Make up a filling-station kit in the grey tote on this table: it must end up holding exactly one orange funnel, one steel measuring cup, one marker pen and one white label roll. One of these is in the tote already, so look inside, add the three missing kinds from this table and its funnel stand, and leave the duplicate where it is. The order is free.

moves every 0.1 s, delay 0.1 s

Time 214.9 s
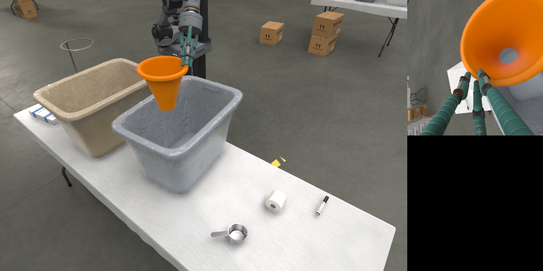C540 R477623514489576436408517536022e457583611

R499528496
R497541494500501501500
R497548493
R499551493
R499552494
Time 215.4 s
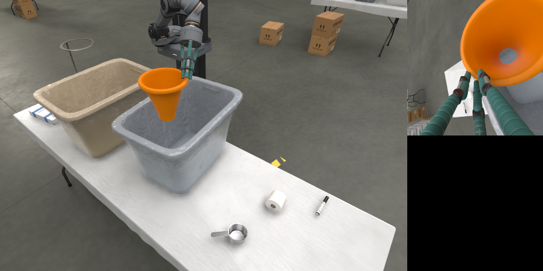C540 R476639512488576436409517537022e455588609

R498552495501500501500
R497552495e500526491
R498552495
R498552496
R498552496
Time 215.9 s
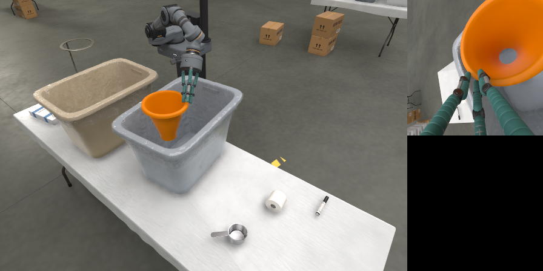C540 R475668508487576436409516537022e455601605

R499551496
R499552496
R499552496
R498552496e503540491
R498551497500499501500e502540493
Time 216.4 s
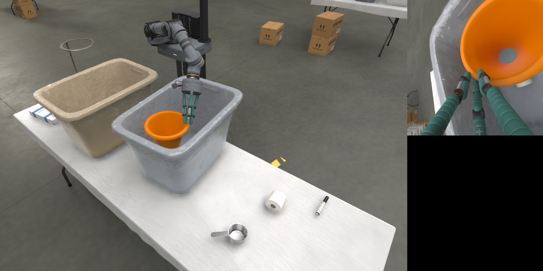C540 R475697506487576436409516537022e456618599

R498551499e502541494
R500549499
R500539499
R500528500
R500513500
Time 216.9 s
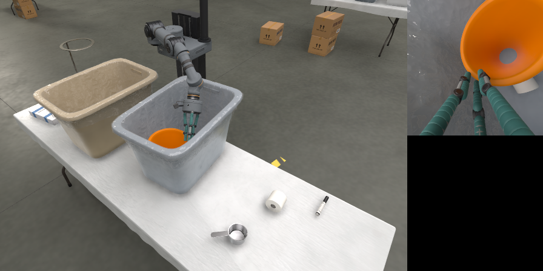C540 R474724505488576437408515537022e458638596

hold
hold
hold
R500501501
R500503500
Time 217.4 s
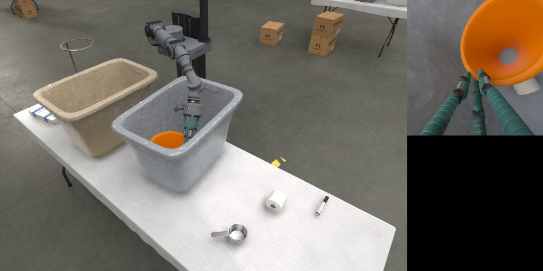C540 R474727505488576436408516536022e458641596

R500504500
R500504500
R500505500
R500505500
R500505500
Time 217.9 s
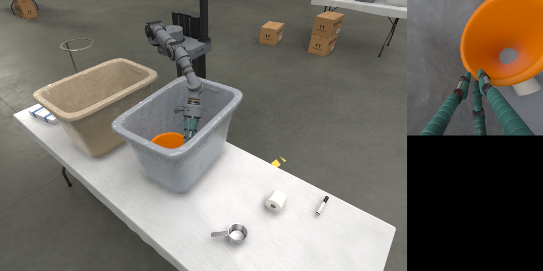C540 R474730505488576437408515536022e458643596

R500505500
R499505500
R500500500
hold
hold
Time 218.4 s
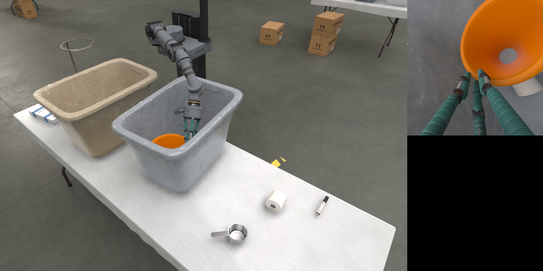C540 R475732505487576436408515536022e459645596

hold
hold
hold
R499499500500500500520
hold
hold
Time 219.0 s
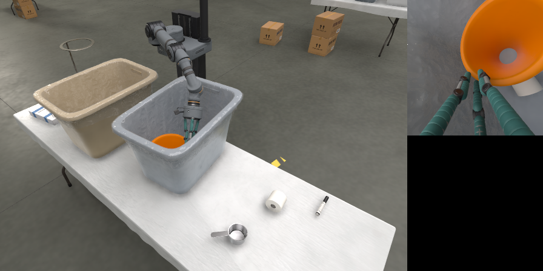C540 R474731505488576436408516536023e458645596

R501499501501500500500
R500497500
R499485500
R498471501
R495457503500499502500
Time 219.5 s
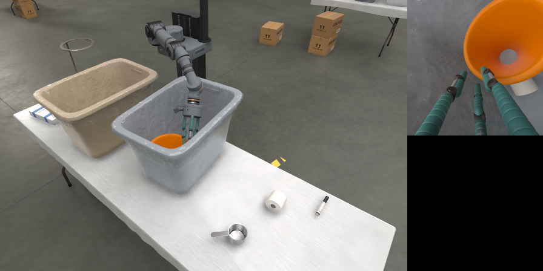C540 R474727505488577437408515536042e458642596

R491450506501497504500
R486448509503495507500
R482449511504493510500
R480450512505492511500
R479450513505493511500e490457511
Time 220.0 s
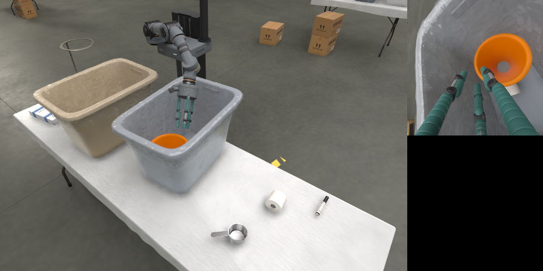C540 R467700509485577438404503528042e454618600

R479451513504493511500e488461515
R479453513504493511500e489463515
R483462510504494509500e491471512
R489473507503496506500
R494487503
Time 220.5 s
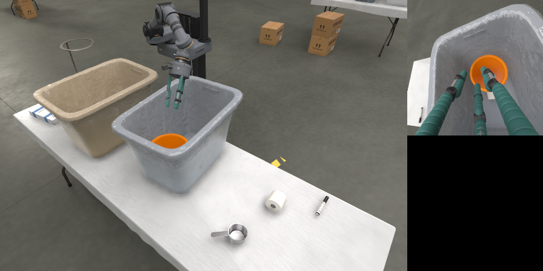C540 R457676516479578441402485515042e447597607

R498496500501500501500
hold
hold
hold
B500503500
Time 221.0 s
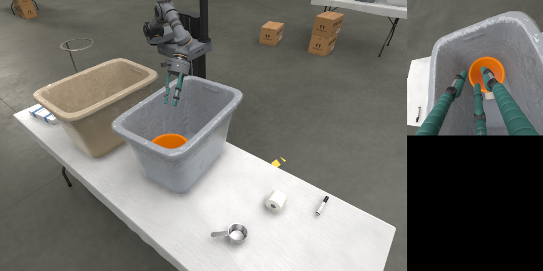C540 R456674516478578441402483514042e447595608

B500507500
B500513500
B500519500
B501524500
B501529501
